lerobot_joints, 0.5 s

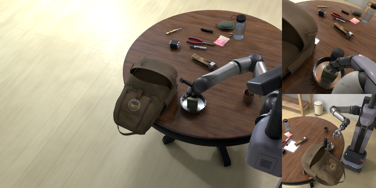R joints 97 65 88 121 62 98 -24, 493 -222 989, 47 25 -85, 1 -96 -28, 65, tips 13 0 104, 20 78 106, 5 78 106, -8 34 56. Torso joints 759. Camera 96 790 2268, 37 -55 -75, -89 -45 -11
{"j1.pos": 96.8, "j2.pos": 64.6, "j3.pos": 87.8, "j4.pos": 121.5, "j5.pos": 62.5, "j6.pos": 97.7, "j7.pos": -23.7, "grip.pos": 81, "thumb_x.pos": 12.6, "thumb_y.pos": 0.2, "thumb_z.pos": 104.5, "index_x.pos": 19.7, "index_y.pos": 78.4, "index_z.pos": 105.6, "middle_x.pos": 5.3, "middle_y.pos": 78.1, "middle_z.pos": 105.5, "ring_x.pos": -8.5, "ring_y.pos": 33.5, "ring_z.pos": 56.0, "t1.pos": 759.5}

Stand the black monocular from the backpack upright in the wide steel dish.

{"j1.pos": 89.5, "j2.pos": 57.5, "j3.pos": 85.9, "j4.pos": 128.1, "j5.pos": 49.2, "j6.pos": 92.4, "j7.pos": 12.4, "grip.pos": 81, "thumb_x.pos": 12.6, "thumb_y.pos": 0.4, "thumb_z.pos": 104.5, "index_x.pos": 20.5, "index_y.pos": 78.5, "index_z.pos": 105.6, "middle_x.pos": 5.3, "middle_y.pos": 78.9, "middle_z.pos": 105.5, "ring_x.pos": -8.5, "ring_y.pos": 33.8, "ring_z.pos": 55.7, "t1.pos": 759.5}
